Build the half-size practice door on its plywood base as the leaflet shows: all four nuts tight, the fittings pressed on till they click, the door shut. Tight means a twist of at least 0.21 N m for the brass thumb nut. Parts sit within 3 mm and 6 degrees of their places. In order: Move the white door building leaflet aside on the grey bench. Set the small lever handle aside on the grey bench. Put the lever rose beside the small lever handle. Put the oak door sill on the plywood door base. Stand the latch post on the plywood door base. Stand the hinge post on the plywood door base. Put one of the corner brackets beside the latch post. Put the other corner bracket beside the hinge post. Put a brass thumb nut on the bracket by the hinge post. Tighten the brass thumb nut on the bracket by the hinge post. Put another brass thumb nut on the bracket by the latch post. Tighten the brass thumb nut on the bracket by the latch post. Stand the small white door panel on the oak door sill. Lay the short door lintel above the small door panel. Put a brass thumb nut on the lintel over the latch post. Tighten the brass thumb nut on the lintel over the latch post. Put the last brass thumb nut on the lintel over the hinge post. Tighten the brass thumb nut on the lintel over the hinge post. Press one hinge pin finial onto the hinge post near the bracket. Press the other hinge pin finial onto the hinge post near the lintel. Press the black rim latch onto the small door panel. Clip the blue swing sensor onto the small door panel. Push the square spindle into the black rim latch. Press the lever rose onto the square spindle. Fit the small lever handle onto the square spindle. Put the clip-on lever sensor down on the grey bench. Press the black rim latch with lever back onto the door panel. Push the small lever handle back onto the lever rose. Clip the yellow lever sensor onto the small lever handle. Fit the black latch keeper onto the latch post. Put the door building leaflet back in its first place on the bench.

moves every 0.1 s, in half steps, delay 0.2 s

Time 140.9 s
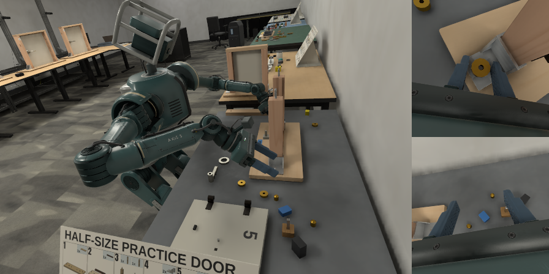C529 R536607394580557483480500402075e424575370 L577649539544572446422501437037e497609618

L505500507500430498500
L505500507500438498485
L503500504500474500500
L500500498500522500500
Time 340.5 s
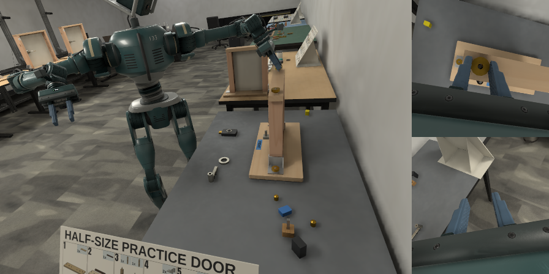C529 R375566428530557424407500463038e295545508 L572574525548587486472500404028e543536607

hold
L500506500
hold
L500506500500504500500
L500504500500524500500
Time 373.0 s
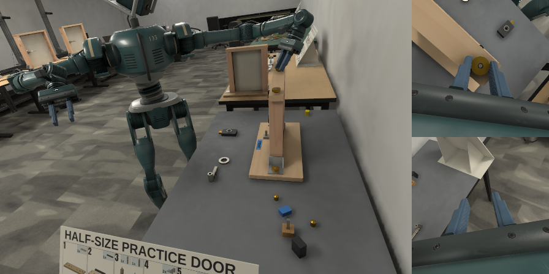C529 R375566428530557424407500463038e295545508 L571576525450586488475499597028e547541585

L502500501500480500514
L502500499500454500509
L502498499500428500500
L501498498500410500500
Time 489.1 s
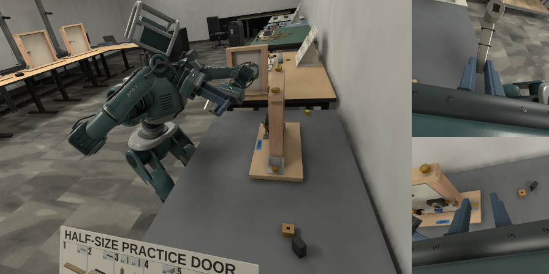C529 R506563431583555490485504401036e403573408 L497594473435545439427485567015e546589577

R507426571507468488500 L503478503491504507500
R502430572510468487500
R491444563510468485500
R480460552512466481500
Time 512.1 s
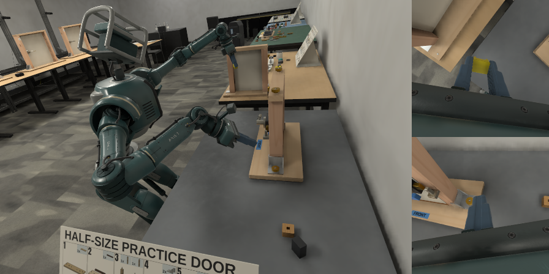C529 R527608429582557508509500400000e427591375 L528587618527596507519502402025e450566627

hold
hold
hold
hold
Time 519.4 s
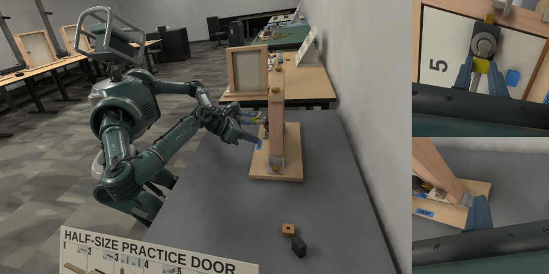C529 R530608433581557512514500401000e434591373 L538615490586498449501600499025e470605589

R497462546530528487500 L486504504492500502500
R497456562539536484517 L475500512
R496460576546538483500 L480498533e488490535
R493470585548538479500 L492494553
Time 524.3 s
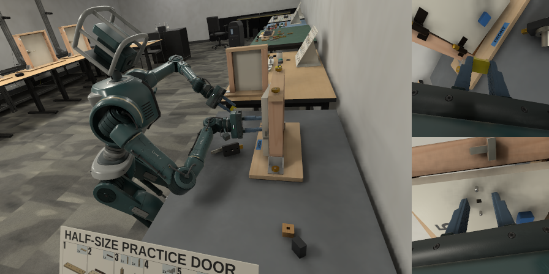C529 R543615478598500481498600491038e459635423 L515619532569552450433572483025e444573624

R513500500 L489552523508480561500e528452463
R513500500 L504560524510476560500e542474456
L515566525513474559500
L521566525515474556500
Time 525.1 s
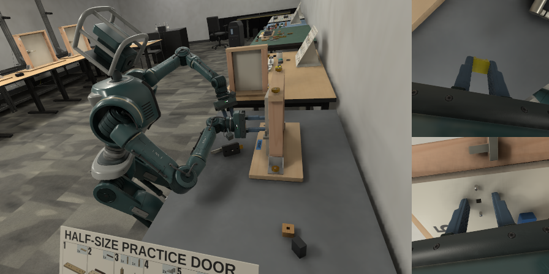C529 R546615478598500481498600491038e460634423 L514643542516595474408504460025e458561609

L500540500e510516492
L500526500500500500500e506520498
L502520499e501522504
L500516500e501520504
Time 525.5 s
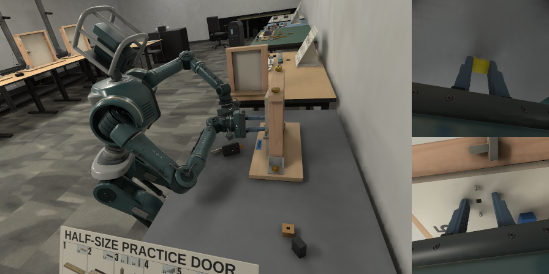C529 R546615478598500481498600491038e460634423 L514653542511596476409500458025e463566605

L500510500e501510502
Le499504503
hold
hold
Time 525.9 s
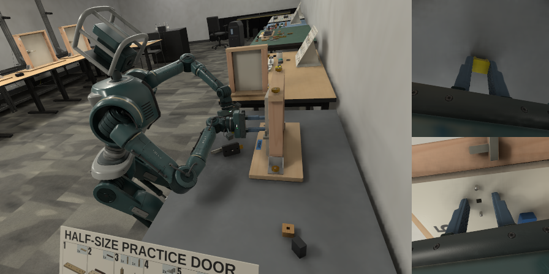C529 R546615478598500481498600491038e460634423 L515656543511596476409500458025e464570605

R506500498 L500500500
R512500498 L500500500500500500506
R516500497
R514500497e497504505 L500500500500500500515
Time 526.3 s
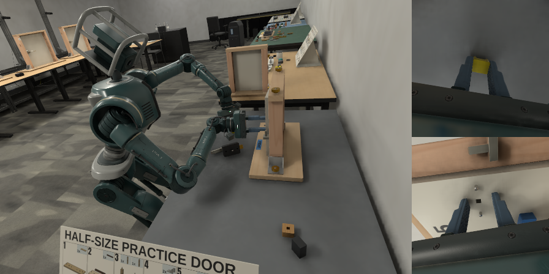C529 R547615478598500481498600491038e460634423 L515656543511596476409500458025e464570605

R513500496e497504505
R511500496 L500500500500500500510
hold
L500496500
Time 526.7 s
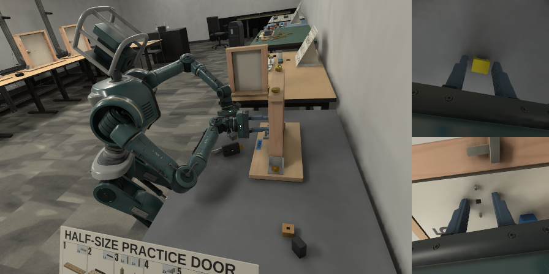C529 R550615477598500481498600491038e460634424 L515656543511596476409500458044e464570605

L499486503
L499472503
L497458505
L498452507
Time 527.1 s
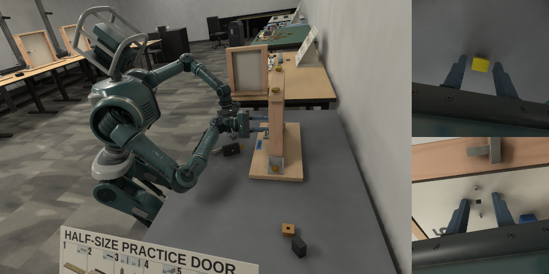C529 R550615477598500481498600491038e460634424 L514654543511596476409500458044e463570606

L497458505
L499470503
L501484502
hold
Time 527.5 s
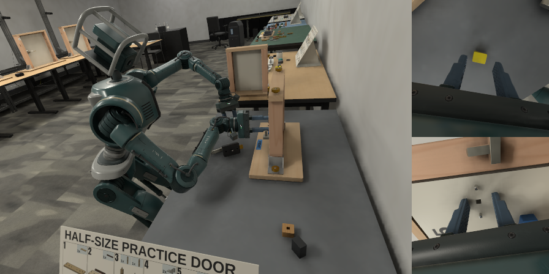C529 R550615477598500481498600491038e460634424 L514645544511596476409500458044e460566608

L500500500
hold
R500500500
R487500504
R472500509499498503507
R462504513489496510500
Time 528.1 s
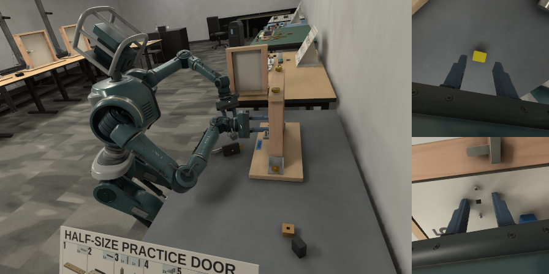C529 R550615477598500481498600491038e460634424 L514643544511596476409500458044e460565609

R461508511476496516517
R472512509462494525500e511484490
R482512508454490534518e521474487
R485514507449486538500e523470486
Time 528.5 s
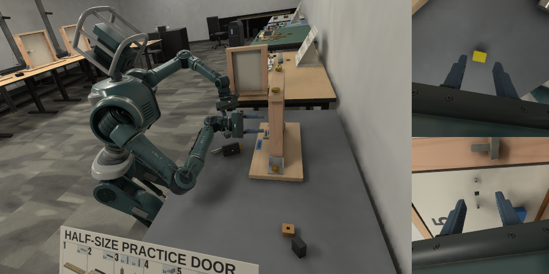C529 R543616479598505483492598482054e459635423 L514643544511596476409500458044e460565609

R484516508449482536518e521470487
R483514506451478535500e520468485
R483514506453476535519e521466487
R484514508452474533500e522464489
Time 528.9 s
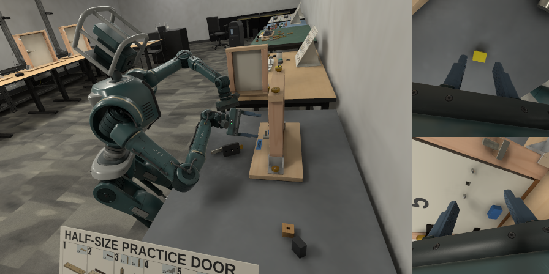C529 R539619481596525487472580447081e463629420 L514643544511596476409500458044e460565609

R484516508452470533516
R484514508456468532500
R481514506458466531500
R481514506458462531500
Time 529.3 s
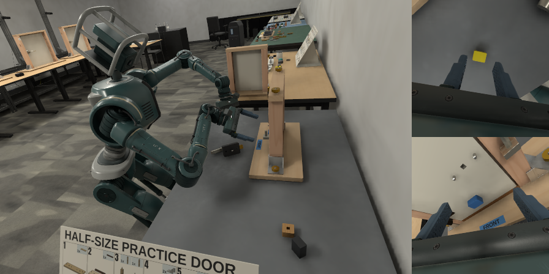C529 R536622483589545493470547417109e468622418 L514643544511596476409500458044e460565609

R481514506460460530500
R481512506461458530500
R481512506463456529500
R481512506465454527500e513466494
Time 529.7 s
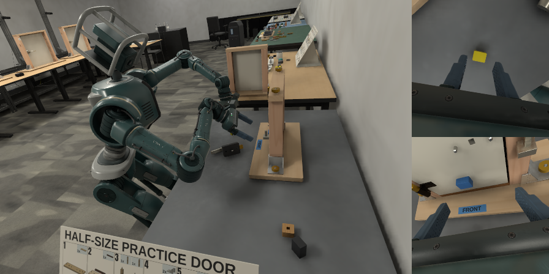C529 R532626484578562499488513402110e471615415 L514643544511596476409500458044e460565609

R479514507466452526500e512466492
R480512509470450525500e508470493 Le499494498
R480512509473448526500
R479512507475446525500 L500500500
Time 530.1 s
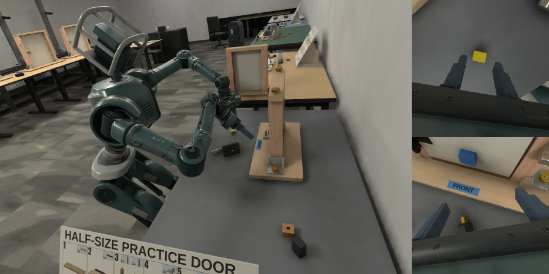C529 R527628486563577504523487403110e474608414 L514643544511596476409500458044e460565609

R479512507478444522500
R479510507480444522500
R478510505482442523500
R477510508486440522500
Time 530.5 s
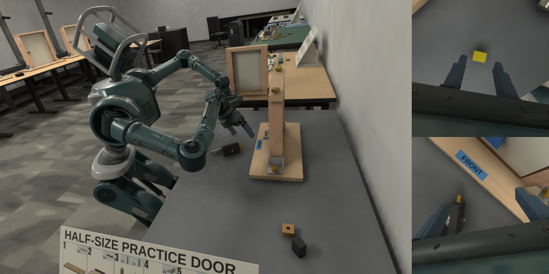C529 R523631487545588510561477424110e475603413 L514643544511596476409500458044e460565608

R479510507489440518500
R479508507491440518500
R479508507496440518500
R477508508497438518500
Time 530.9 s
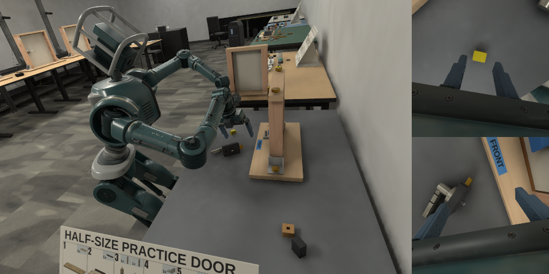C529 R518633489526595515590482461110e476600413 L514643544511596476409500458044e460565608

R477508506499440517500
R481506506503448514500
R487506504504458511500
R492504501502476506500
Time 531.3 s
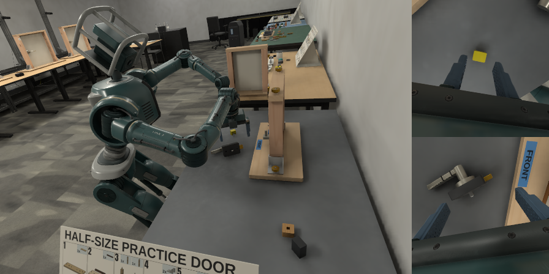C529 R513635490504598520600494505110e477600415 L514643544511596476409500458044e460565608

hold
hold
hold
R499514504
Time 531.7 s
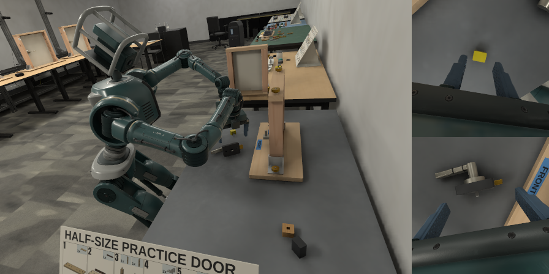C529 R511635491496598521597499525110e477601416 L514643544511596476409500458044e460565608

R498528507
R497538509
R497540509
R497540509
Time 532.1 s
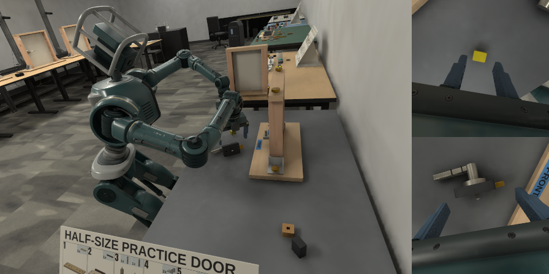C529 R511639492496598521597499525110e477602416 L514643544511596476409500458044e460565608

R499534509
R498532507
R498532507e499508503
R498530507
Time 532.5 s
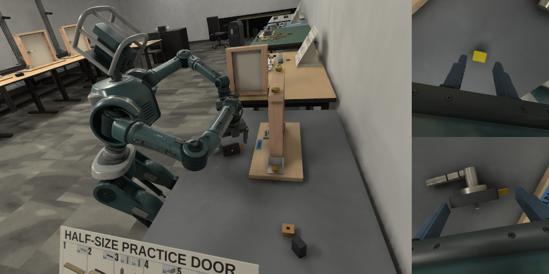C529 R510647494496598521597499525110e476606418 L514643544511596476409500458044e460565608

R497524505
R499514503
hold
hold
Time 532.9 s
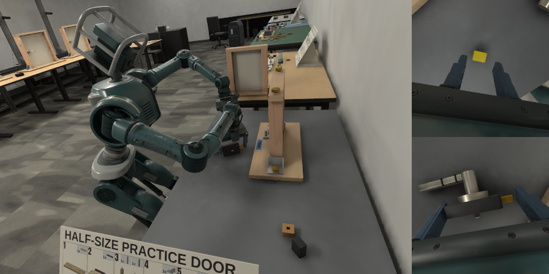C529 R510653495496598521597499525110e475608418 L514643544511596476409500458044e460565608

R500500500501500502460
R500500500501500502460
R500500500500500500460
R500500500499500498460
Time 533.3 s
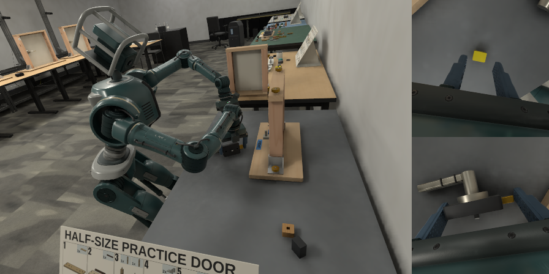C529 R510654495495598521597500525101e475608418 L514643544511596476409500458044e460565608

R500500500500500500490
R500500500500500500490
R500500500500500500490
hold
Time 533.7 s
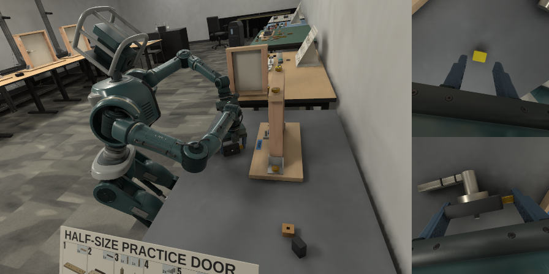C529 R510654495495598521597500525098e475608419 L514643544511596476409500458044e460565608

hold
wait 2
R500482500 L493488492495496497513
R500464500 L484474482488494496525
R500446500 L470456474480492492500
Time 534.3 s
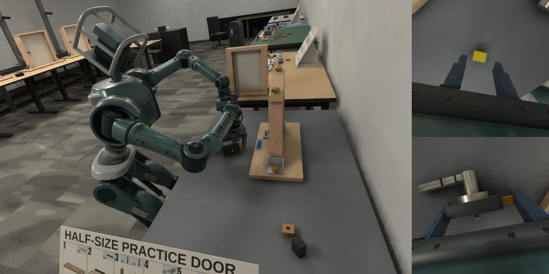C529 R510654495495598521597500525098e475608419 L514643544511596476409500457044e460565608

R501436497501498497500 L461444466475488489518
R504424494509490484500 L454432458468486487500e452480539
R508416491517482469500 L450424451464484487500e451486537
R510412486520476460500 L449418448460484488500e449490538
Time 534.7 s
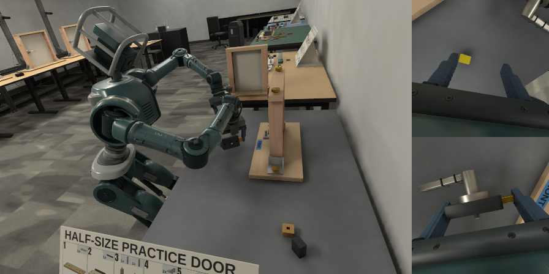C529 R510642495497598522596497526098e477604418 L507633538520590462413499451072e454563614

R510408486523474456500 L453416446458486487500
R510406486526476458500 L462412443456486487500
R509406484526476458500 L473408437454486488500
R509406484528476459500 L489408436454488490500
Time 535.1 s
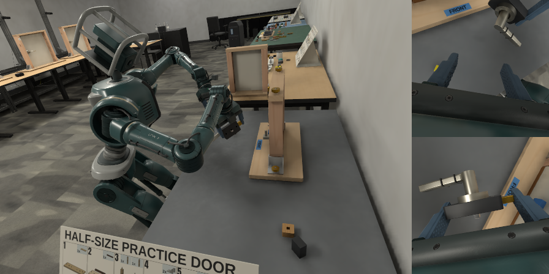C529 R512623492521590539585464539098e473599407 L497615526535573441419492442072e443560622

R509406484530478458500 L503408434453488491500
R510406486532478458500 L516410434453490491500
R508406487533480460500 L525414437453492492500
R508408485532482464500 L533426447460494494500
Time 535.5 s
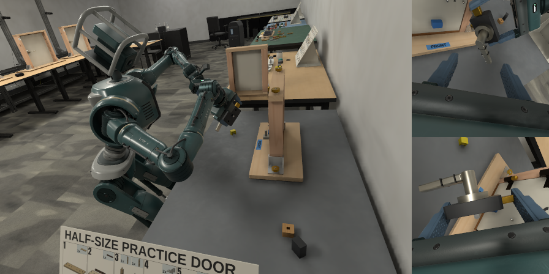C529 R514602488538570561561432540098e465598396 L496595512546546424423478440072e442561623

R506414485531482466500e465502470 L536440456466494494500
R505432490527486472500 L529456467475496496500
R504454492519492481500 L520472478482498497500
R503476497509496491500 L512486492
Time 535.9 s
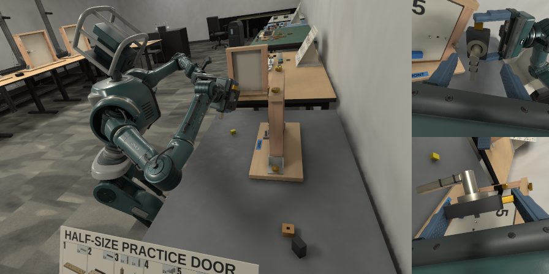C529 R515584485543542580534410529098e456598388 L502580501551522417424466444072e451570619

L504496499
hold
hold
hold
hold
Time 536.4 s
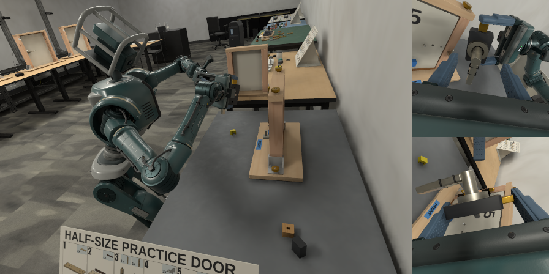C529 R516579485543534583527407524098e454599386 L504578499552517416424464446072e454574617

L510506486500498500500
L522510472e530510469
L530512458499498498500e538516462
R499498498502500499500 L532512456e539516458
L531512454e539516451
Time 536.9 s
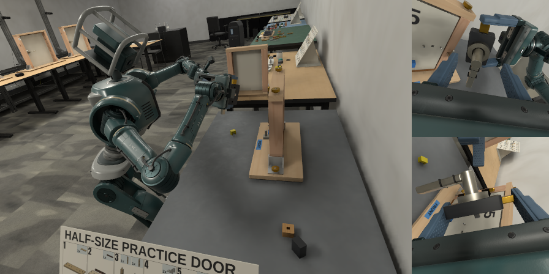C529 R516579485544535583528407524098e454599386 L506579496553517417425464445072e457575614

L529510454e534510455
L525508460
L520506470
L511502484
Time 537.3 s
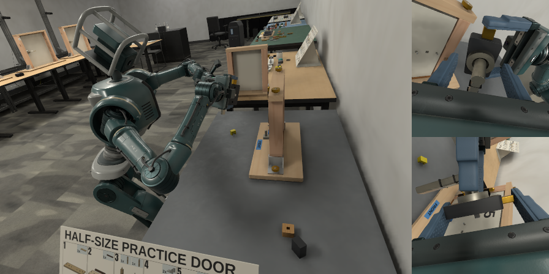C529 R516579485544534583527407524098e454600386 L513581486553516417425464445072e465578604

hold
hold
L498500501500500500460
L500500500500500500460
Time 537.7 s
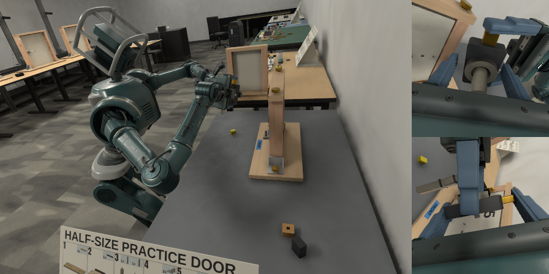C529 R516579485544534583527407524098e454600386 L516582482553516417425464445072e468579600

L500500500500500500460
L500500500500500500460
L501500502500498500460
L501500502500498500490
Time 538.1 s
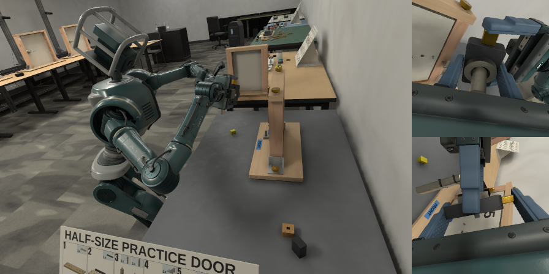C529 R516579485544534583527407524098e454600386 L516582482553516417425464445052e468579600

L501500502500500500490
L501500502500500500490
hold
hold
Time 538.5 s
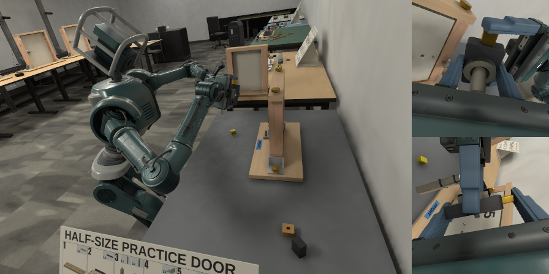C529 R516579485544534583527407524098e454600386 L516582482553516417425464445052e468579600

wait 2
R499500498500500500514
hold
L500500500
R498500501
hold
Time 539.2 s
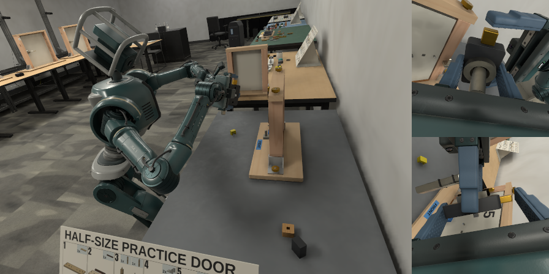C529 R516579485544534583527407524110e454600386 L516583482554516417425464444052e468579600

hold
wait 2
R494496487
R484490472 L500498500
R474482454
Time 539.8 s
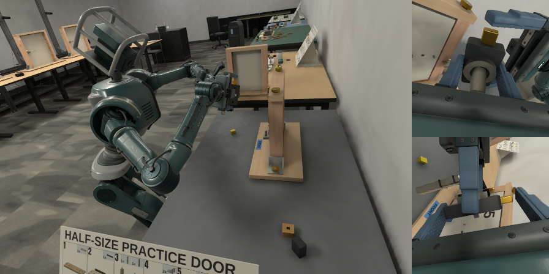C529 R516579485544534583527407524110e454600386 L516582482553516417425464445052e468579600

R472480442500500500483
R480494435496504501500
R495518434494510500460e435474463 L500500500502498499500
R516548442491516499460 L506510500512494492500
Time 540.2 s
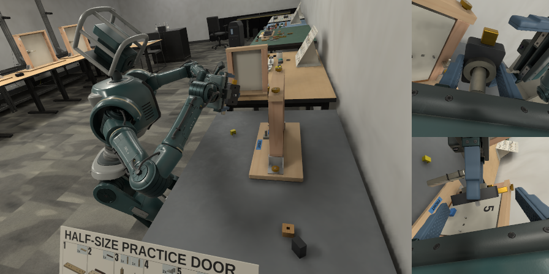C529 R511576476544534583527407524108e446597380 L516582482553516417425464445052e468579600

R536572450487520500460 L511520501525490481500
R544586456485522501460 L515528501534488476500
R545586458485524499460 L515528501538488475500
R539576460487522498460 L513528502538488475500
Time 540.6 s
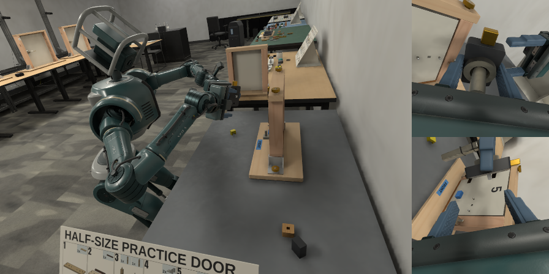C529 R514585463552539576530408527072e435594374 L517585482558520421425475439052e469577598

R533564466489518499460 L516528503537488473500e510466467
R525548475492514501460 L515530501537488473500e511470465
R516532484494510500464 L515528501538488475500
R508516491 L515528501538490475500
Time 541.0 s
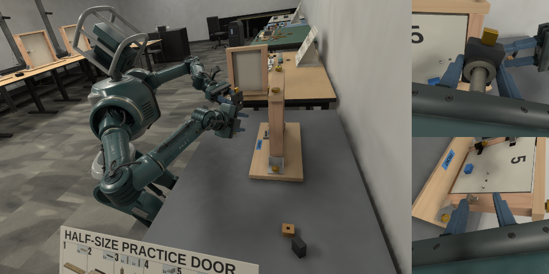C529 R523602455564545563534411530036e432595373 L521591482569529434429508430052e471571593

L516526503537490473500
L516528503537490473500
R500500500 L515528501537490473500
L515526501539490472500e509482451
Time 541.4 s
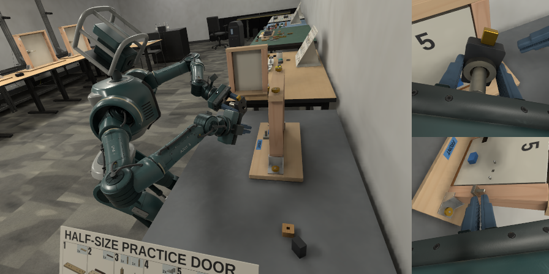C529 R525606452566547558535412531000e432596373 L524597483580531448440541431052e474567584

L513526502539490472500e508482447
L513526502537490473500e507490445
L513526500538490475500
L515524499538490475500
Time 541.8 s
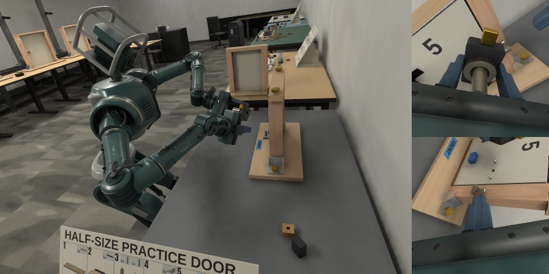C529 R525606452566547558535412531000e432596373 L528603483589526463457571444052e476564574

L515524499538490475500
L513526502540490474500
L511526501540488474500e499502439
L513522500539488477500e499514439
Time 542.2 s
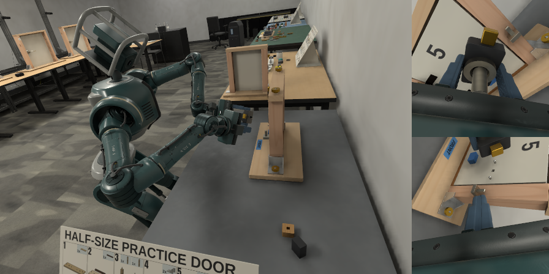C529 R525606452566547558535412531000e432596373 L531609483596517476476590465052e477564562

L516518497537488477500e503536457
L522516497528490484500e505548477
L529514492518492490500e504548488
L533506491e504538499
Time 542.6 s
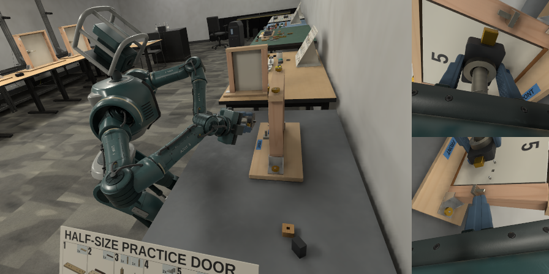C529 R525606452566547558535412531000e432596373 L534614483599504488495600492052e477568550

L530500490e503530503
L520498496e502516506
Le501510504
hold
